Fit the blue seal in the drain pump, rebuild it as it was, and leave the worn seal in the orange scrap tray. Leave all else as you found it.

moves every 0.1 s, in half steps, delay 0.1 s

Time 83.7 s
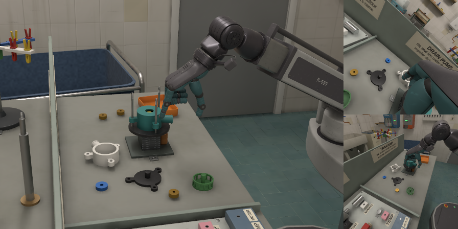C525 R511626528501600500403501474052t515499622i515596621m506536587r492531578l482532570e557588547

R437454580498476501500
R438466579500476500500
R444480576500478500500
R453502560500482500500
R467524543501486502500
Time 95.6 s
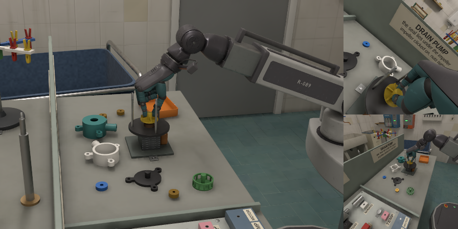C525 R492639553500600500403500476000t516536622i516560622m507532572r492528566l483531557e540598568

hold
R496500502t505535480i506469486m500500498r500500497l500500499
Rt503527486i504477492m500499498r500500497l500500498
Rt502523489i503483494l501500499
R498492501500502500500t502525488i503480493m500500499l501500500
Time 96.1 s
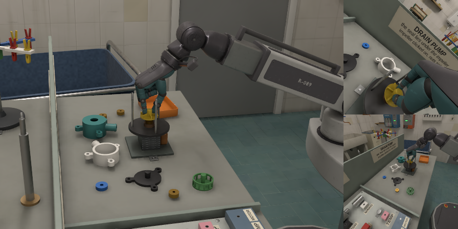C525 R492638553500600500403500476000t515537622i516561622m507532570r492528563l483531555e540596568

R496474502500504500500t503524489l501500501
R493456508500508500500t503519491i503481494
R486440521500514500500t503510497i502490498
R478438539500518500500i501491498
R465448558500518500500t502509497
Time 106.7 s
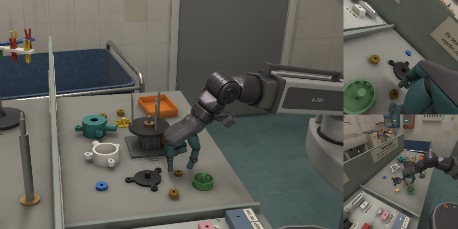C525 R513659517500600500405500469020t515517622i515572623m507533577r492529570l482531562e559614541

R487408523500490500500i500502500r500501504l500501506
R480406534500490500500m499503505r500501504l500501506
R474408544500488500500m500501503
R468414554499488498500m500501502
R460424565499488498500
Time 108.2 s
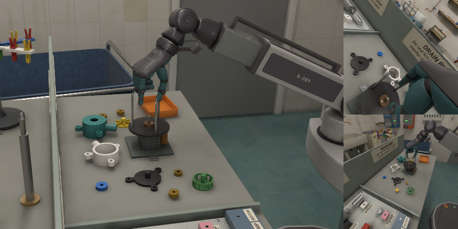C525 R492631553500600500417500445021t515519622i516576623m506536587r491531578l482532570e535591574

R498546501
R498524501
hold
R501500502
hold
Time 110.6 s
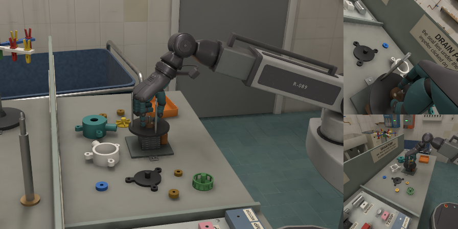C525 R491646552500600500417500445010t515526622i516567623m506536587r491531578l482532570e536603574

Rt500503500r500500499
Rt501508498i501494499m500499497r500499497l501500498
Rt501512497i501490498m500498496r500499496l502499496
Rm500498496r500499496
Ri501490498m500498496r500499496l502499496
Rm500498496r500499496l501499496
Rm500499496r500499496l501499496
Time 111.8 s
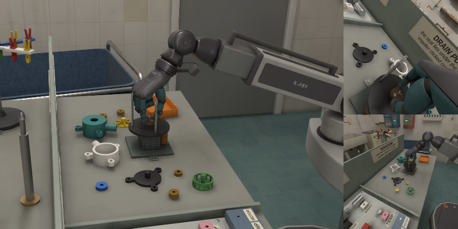C525 R491643552500600500417500445006t515527621i515565623m507532576r492528569l484530560e536602574

R499436503
R499434503m500500497r500500497l500501499
R498436505499506498500
R499436510499514498500
R502444524500522500500m500501498r500501498
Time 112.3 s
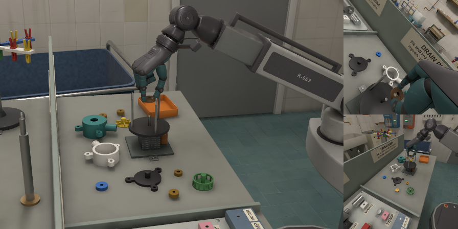C525 R491626553500600500415500448006t515527621i515565623m507532572r492528566l483531557e535587574

R503458544500528500500
R502476563500530500500
R504494578500534500500r500500497
R506512586500536500500
R506524586502536499500
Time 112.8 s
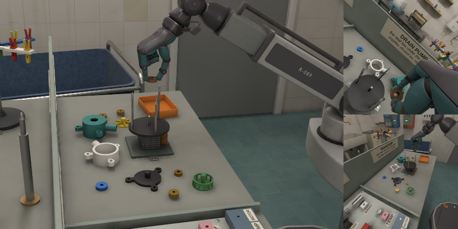C525 R493618568500600500404500473007t515527621i515565623m507533570r492529565l483531557e539580580

R505530584502536499500
R504536582500536500500
R505540579500536500500
R506544577502536499500
R505548575502536499500
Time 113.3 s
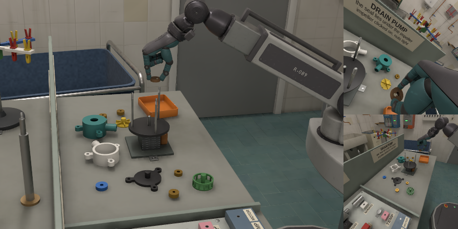C525 R494627590500600499400500506007t515527621i515565623m507533570r492528564l483531557e544587591

R504550573502536499500
R503554569502536499500
R502556567502536499500
R504558562502536499500
R502560554503534501500
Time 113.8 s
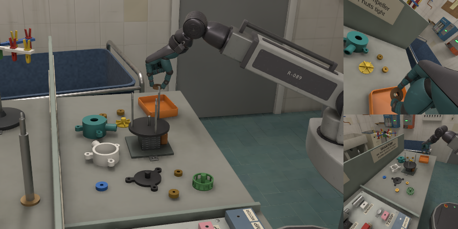C525 R496641609501600499408501539007t515527621i515565623m507533570r492528564l483531557e546598599

R501554540503528501500
R501544522500520500500
R499528510500512500500
R497512504
hold
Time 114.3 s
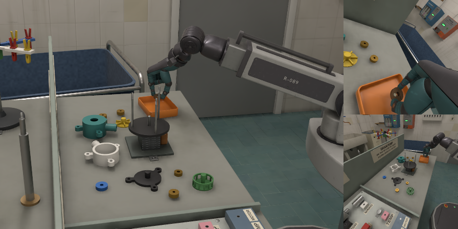C525 R497652616500600500417500556007t515527621i515565623m507533570r492528564l483531557e545608601

hold
hold
hold
R500502500
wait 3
R500514500
R500528500
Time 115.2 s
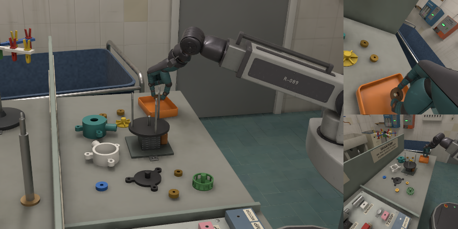C525 R497652616500600500417500556007t515527621i515565623m507533570r492528564l483531557e545609601

R498536501
R498536501t500511497
R498530501
R498520501t500508498i501492499r500500499
R498512501t500503500i500497500l501500500
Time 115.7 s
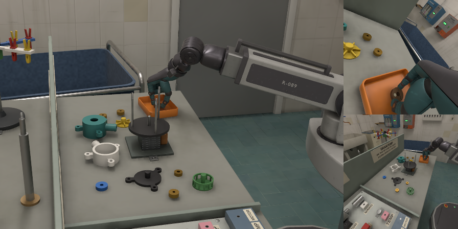C525 R497661616500600500417500556007t515527621i515565623m507533570r492528564l483531557e546616601

Rt501500500i500501500r499500500l500500499
Rt501499500r499500500l500500501
Rt501499500r499500500l500500501
Rt500498500i500501500r501500500l500500501
Rt500496500i500503500
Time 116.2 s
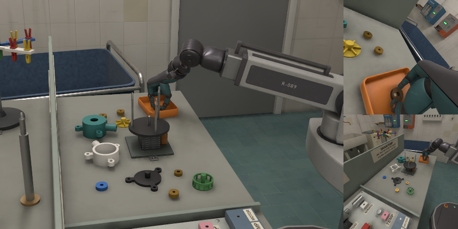C525 R497662616500600500417500556009t515526622i515567623m507533570r492528564l483531557e546617601

Rt500494500i500505500r500500499
Ri500503500
Rt501496500
Rt500499500
Rt500501500
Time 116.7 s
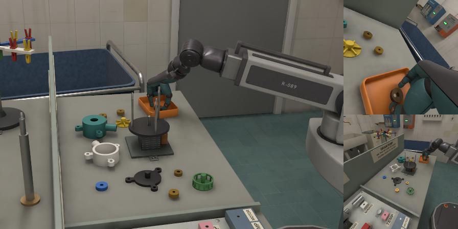C525 R497662616500600500417500556017t515520622i515571623m507533570r492528564l482531557e546617601

hold
R498496501t500499500i500503500m500500503r500500503l500500502
R500480500i500504500m500501510r500501506l501499506
R499460498500498500500t500499500m500501507l500501507
R496436493500494500500i500502500m499502510r499502509l500500507
R494416485500492500500i500501500m499502507l500502508
R491406471500490500500m499502507r499502506
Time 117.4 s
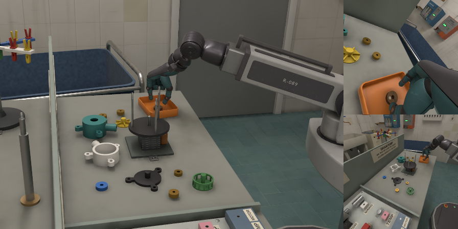C525 R497654616500600500416500555020t515519622i515575623m507534578r492529571l482531563e546610601

R486406458499488498500m500501503r500501503l500502505
R482414442499488498500m500501503r500501502
R478424426500488500500m500501502
R474440414500488500500
R472452408500488500500
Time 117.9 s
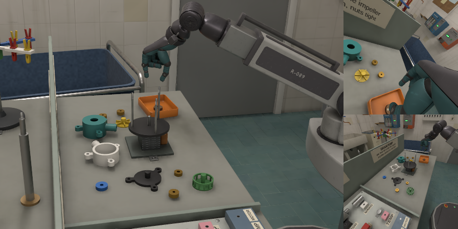C525 R493630602500600500411500546021t515519622i515575623m506536586r492532578l482532570e542590592

R471464402498488501500
R469474398497488499500
R468484396499488498500
R470492395500488500500
R470500395498488501500
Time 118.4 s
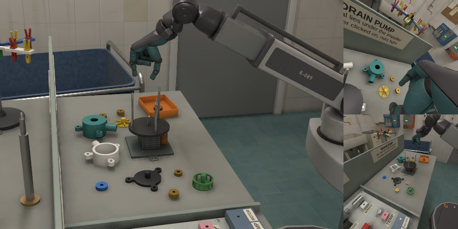C525 R485620575501600501407500536021t515519622i515575623m506536586r491532578l482532570e534581572

R470506395498488501500
R468512396498488501500
R468518396498488501500
R469524398497488499500
R472528399497488499500
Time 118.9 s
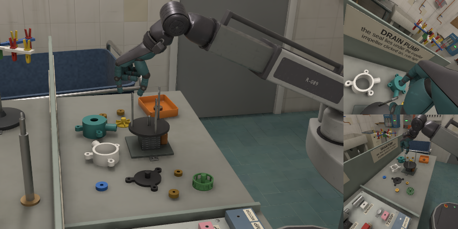C525 R478623546500600501403500525021t515519622i515575623m506536586r491532578l482532570e527582550

R471534402498488501500
R470540404498488501500
R471548406498488501500
R473554410498488501500
R476562415498488501500
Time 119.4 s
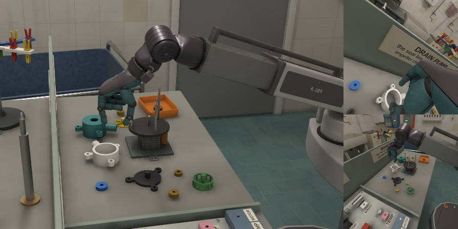C525 R470633519500600501401500514021t515519622i515575623m506536586r491532578l482532570e519590529

R477572424500488500500
R481578440498488501500
R485578456498490501500
R493566474498492501500
R497550490498494501500
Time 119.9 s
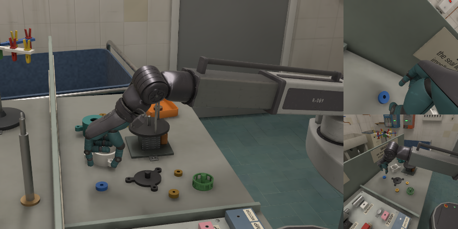C525 R465652500500600501400500504021t515519622i515575623m506536586r491532578l482532570e514606515

R498526501
hold
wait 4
R499498503
hold
hold
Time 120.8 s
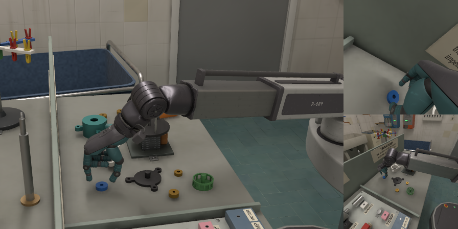C525 R465658498500600500400500501021t515519622i515575623m506536586r491532578l482532570e514612514

hold
R500512504
R501524506t500501500
R500526504t500505500i500497500
R499522503t500508500i500493500
Rt500510501i500490500
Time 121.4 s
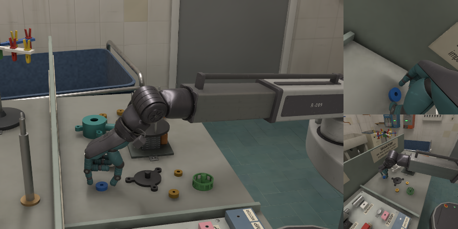C525 R465662499500600500400500501020t515520622i515575623m506536586r491532578l482532570e514615515

Rt500501500i500496500
R498504501t500506499i500496500m500499498r500499497l501500499
Rt500508498i500495499m500498496r500499496l501499496
Rt501509498i501494499m500498496
Rm500498496r500499496l501499496
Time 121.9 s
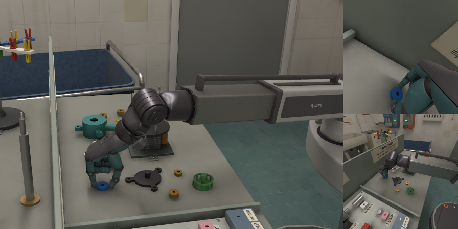C525 R465663499500600500400500501010t515525622i515567623m506535585r492531577l482532569e514616515

Rm500498496r500499496l501499496
R496504502500500500500i500495499m500499496r500499496
Rm501499496r500499496l501500497
Rm500499496r500499496l501500497
R498494505500498500500
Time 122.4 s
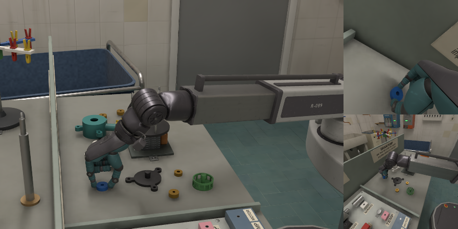C525 R465663499500600500400500501008t515527621i515566623m506533579r492530572l483531563e514616515

R500476509500494500500t500507499m500500497r500500496
R510454522500490500500
R519436540500486500500
R526426556500480500500
R530424568500478500500
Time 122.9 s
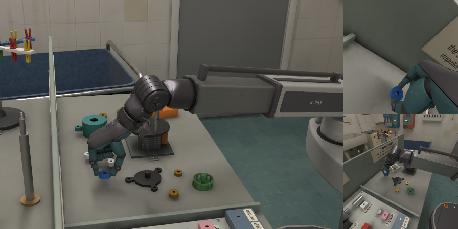C525 R467655503500600500400500494007t515527622i515567623m507533575r492529568l483531560e516609521

R535424572500478500500
R536426574500478500500
R535428577500476500500
R537432580499476498500
R538436582499478498500
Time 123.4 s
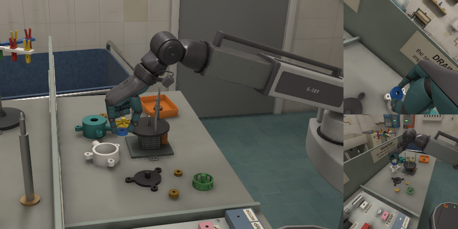C525 R477634522499600500404499473007t515527622i515567623m507533575r492529568l483531560e524592542

R540442585502478499500
R540452585502478499500
R539468584499480498500
R532490571499482498500
R524516556501486497500
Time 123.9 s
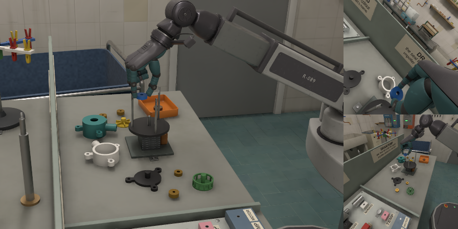C525 R488620545499600500411499454007t515527622i515567623m507533575r492529568l483531560e532581566

R513542536501488497500
R505564518500492500500
R501568506500494500500
R499558503
R498536501
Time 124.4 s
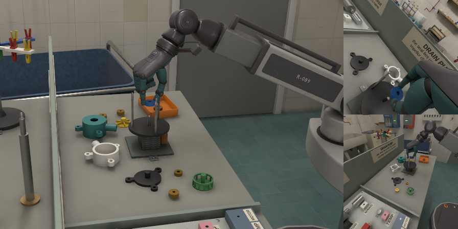C525 R492632553500600500417500445007t515527622i515567623m507533575r492529568l483531560e535591575

R498516501
hold
hold
hold
R498502501
R498508501
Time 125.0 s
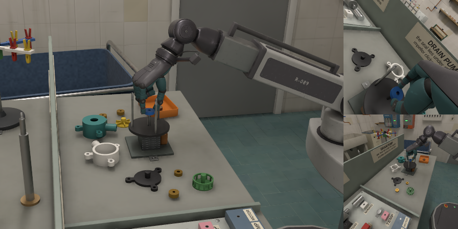C525 R492637553500600500417500445007t515527622i515567623m507533575r492529568l483531560e535595575

R498514501
R498520501
R498526501
R498530501
R498528501
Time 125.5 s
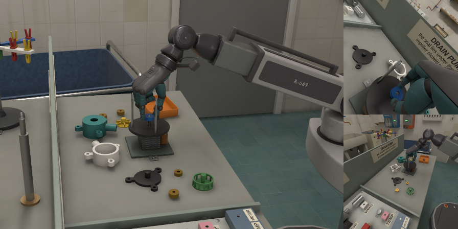C525 R491642553500600500417500445007t515527622i515567623m507533575r492529568l483531560e535599575

R498524501t499505499i501495500m500500499r500500498
R498516501t500502500i500498500m500500499r500500499
Rt500499500i500501500m500500501r500500501
Rm500500501r499500500
Rt500499500i500501500r499500500
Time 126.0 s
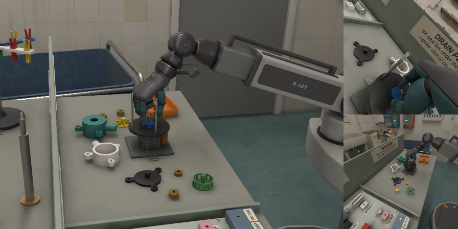C525 R491646553500600500417500445009t515526622i515568623m507533575r492529569l483531560e536603575

Rt500499500i500501500r500500499
Rt500497500i500503500
Rt501493500i500506500m500501503r500501502l500500502
Ri500506500m500502507r500500504l499501505
R499498503t500496500i500504500m499502508r500500505l499500505
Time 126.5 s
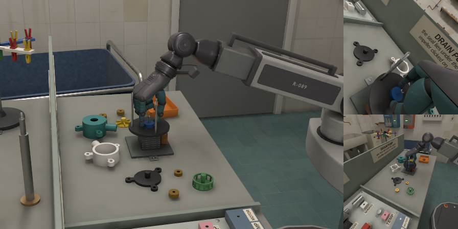C525 R491646553500600500417500445016t515522622i515572623m507533577r492530570l483531561e536603575

Rm499502507r500500505
R498500501i500501500l500500505
Rm500501503r499502504l500502506
Rm500501502
Rl500501502
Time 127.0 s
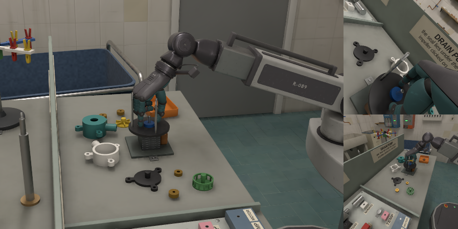C525 R491646553500600500417500445021t515519622i515575623m506536585r492531577l482531569e536603575

R498490501l500501501
R498472501l500500501
R501452502
R501432502
R498420501t500504500i500496500
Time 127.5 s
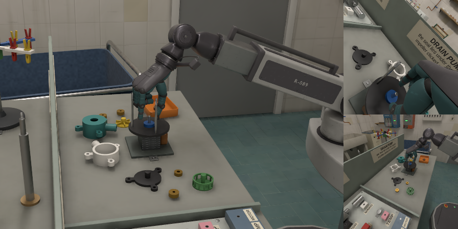C525 R492638553500600500417500445021t515519622i515575623m506536586r491532578l482532570e536598575

R499414498500502500500t500503499i500493499
R504422491t501507499i501489499m500499497r500499496l501500498
R512440480500504500500t500503500i500499500m500500501r500500499l500500501
R521468463m500500501
R530496447499504498500r500500501
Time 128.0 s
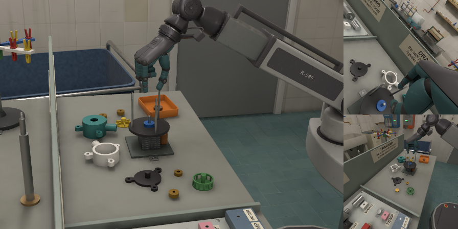C525 R493619549500600500415500447012t515525622i516568623m506536586r491531577l482532569e536581572

R535520435499506498500
R539544429500506500500
R540562428500506500500
R538572431500506500500
R534578438500506500500
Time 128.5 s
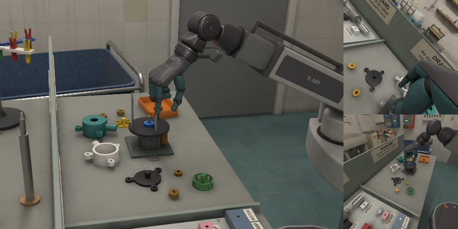C525 R504629531500600500413500451014t515524622i515571623m506536587r491531578l481532571e546587557

R531584444499506498500
R527588453497506499500
R521586463498504501500
R514574476500504500500
R507556487
